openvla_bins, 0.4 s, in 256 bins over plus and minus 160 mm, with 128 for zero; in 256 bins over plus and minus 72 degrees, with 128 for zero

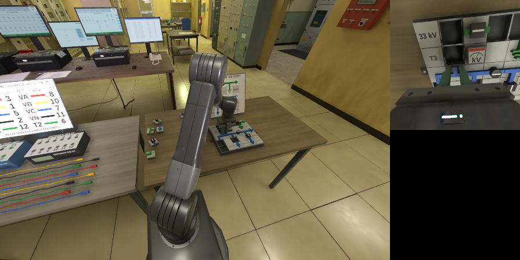R 195 19 893, 0 73 69, 97 -18 18, 19. Base. Head -16 43. Camera 1469, 0 -73 -69

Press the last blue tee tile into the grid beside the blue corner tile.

128 122 122 128 128 128 39 128 128 128 128 128
